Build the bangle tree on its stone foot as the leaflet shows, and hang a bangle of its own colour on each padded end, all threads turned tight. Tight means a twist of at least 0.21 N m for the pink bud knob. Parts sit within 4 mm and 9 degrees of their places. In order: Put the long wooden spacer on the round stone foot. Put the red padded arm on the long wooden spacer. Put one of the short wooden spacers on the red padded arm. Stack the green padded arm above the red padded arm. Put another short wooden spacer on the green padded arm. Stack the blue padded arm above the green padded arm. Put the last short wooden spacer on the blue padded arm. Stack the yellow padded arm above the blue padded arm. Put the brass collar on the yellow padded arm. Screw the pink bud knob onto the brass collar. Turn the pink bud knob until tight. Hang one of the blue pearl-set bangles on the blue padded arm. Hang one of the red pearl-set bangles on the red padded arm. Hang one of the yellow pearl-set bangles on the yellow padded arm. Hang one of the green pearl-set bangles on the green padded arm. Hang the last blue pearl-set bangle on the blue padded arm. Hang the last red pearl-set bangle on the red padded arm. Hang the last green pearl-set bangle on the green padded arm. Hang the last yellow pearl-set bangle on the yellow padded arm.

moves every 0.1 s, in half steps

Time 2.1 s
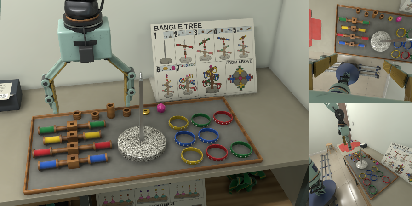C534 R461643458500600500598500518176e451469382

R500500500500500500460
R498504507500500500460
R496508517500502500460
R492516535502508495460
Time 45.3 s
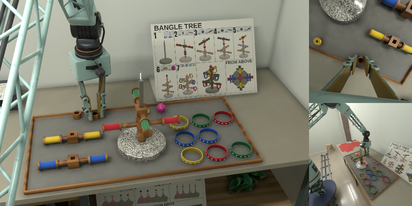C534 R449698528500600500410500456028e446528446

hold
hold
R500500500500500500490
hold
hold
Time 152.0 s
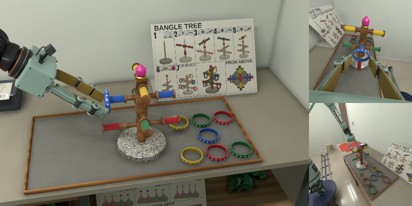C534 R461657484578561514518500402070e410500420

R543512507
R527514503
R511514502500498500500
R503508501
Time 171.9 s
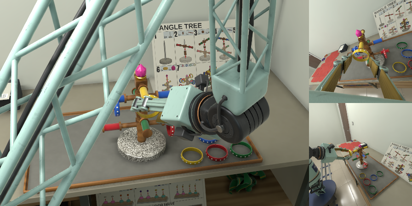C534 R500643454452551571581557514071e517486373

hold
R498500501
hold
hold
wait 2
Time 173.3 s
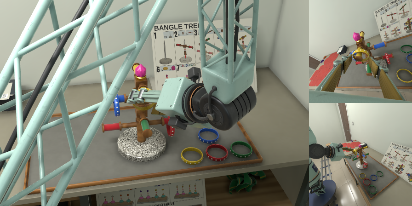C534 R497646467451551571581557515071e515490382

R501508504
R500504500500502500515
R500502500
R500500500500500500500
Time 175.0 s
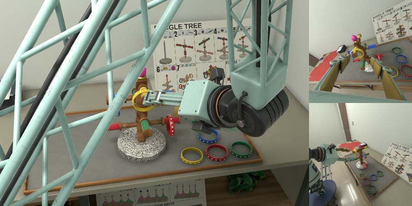C534 R510640457452550572583553519087e520487371

R564536540511490485500
R568548556513490482500
R567556565513492482500
R562558569514496480500
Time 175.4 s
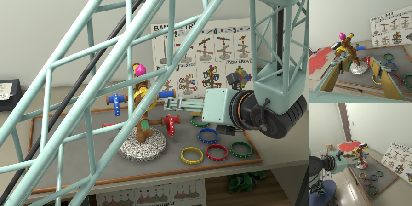C534 R525651469451549572586540531082e531498379

R556558571514496480500
R553558574511498479500
R554558576511498479500
R550558577511498477500
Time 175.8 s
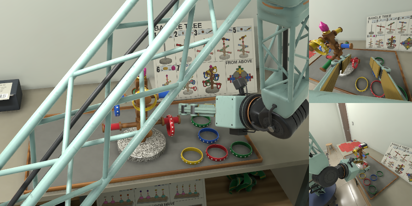C534 R537663485453550573588525539082e538512389

R548560578511500477500
R541560581510500475500
R539558581510500475500
R537556580508500476500
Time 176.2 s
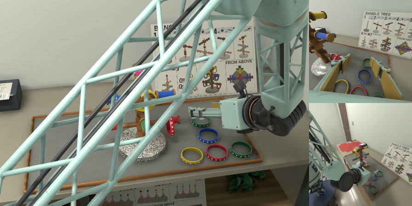C534 R546676502458552575589508544082e541526400

R529552572506502481500
R521542563504504488500
R514526544
R508516527
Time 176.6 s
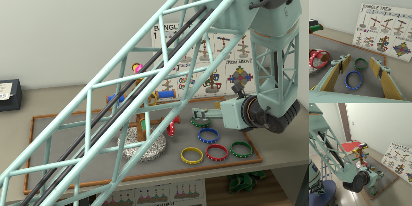C534 R550684513461553575589502545082e542536408

R504506511
R502502506501504497500
hold
hold
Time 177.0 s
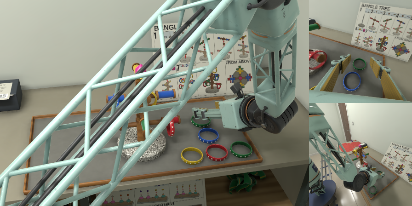C534 R550685514463553576590500544082e542537409

hold
hold
hold
R499506503
R496516508
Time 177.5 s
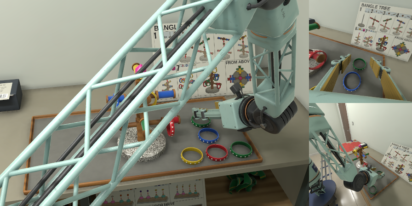C534 R550685515463553576590500543082e542537409

R493532515
R491544521
R489546523
R491540521
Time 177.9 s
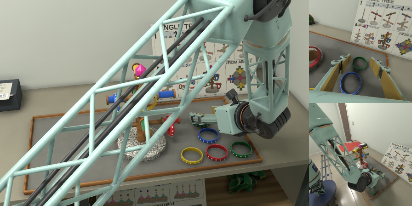C534 R548694519462553576590501544082e542544414

R492530514
R495520508501502497480
R497508503
R499504503500500500500
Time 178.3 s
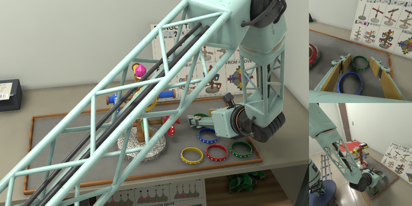C534 R547698521463553577590500543074e542548416

hold
hold
hold
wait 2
R500490500
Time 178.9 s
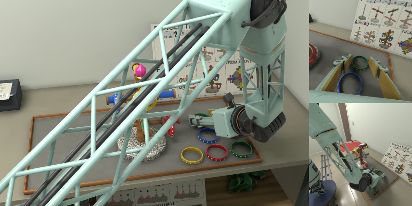C534 R547698521463553577590500544071e542548416

R500474500
R494454500493500498500
R486442503487500499500
R473440508478498498500
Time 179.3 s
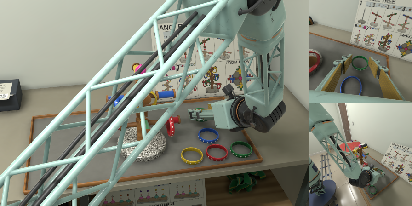C534 R547691521463554575590501543071e538540415

R464446513471498496500
R459456515466498494500
R457460516463500493500
R455466517463500493500
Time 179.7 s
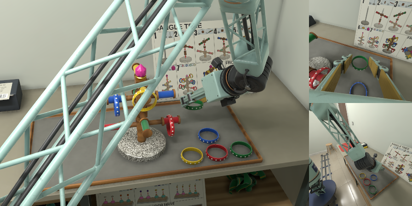C534 R538679524465572560590508543071e524525415

R456470519465502492500
R457476516467502491500
R455478517469502492500
R453480518469502490500
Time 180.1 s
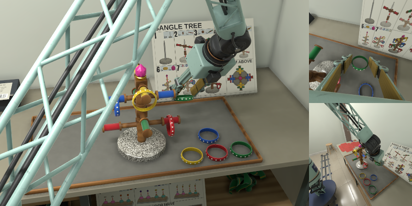C534 R529674527470586542591513539071e510519420

R453480518469502490500
R451480516466502489500
R446484516463502488500
R444486517463502486500
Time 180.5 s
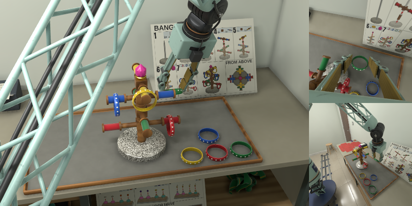C534 R518669530477595520593515534071e497519427

R446488516463502486500
R447490511463504486500
R449494511463504486500
R448494509465504485500
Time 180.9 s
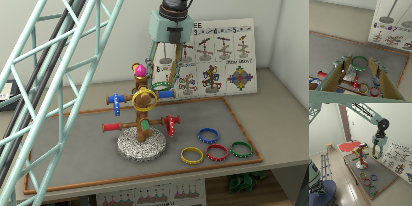C534 R508666533488599496595513527071e485528438

R449498506465502485500
R451500501462502484500
R453500500462504484500
R454504496462504484500
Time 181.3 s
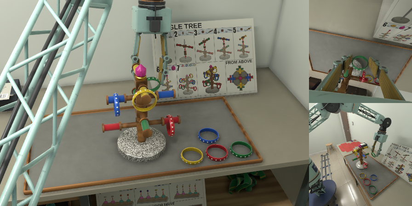C534 R498665534499596472597508521071e474544450

R454506492464502484500
R455508487468502484500
R455508483472502487500
R465508481480500493500
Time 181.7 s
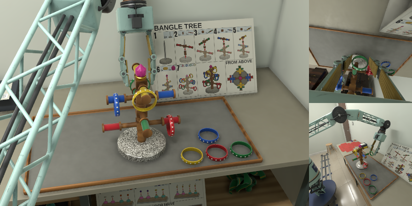C534 R489666532509588453598500518071e464562459

R475508486
R488504490
R494502496
R497502497
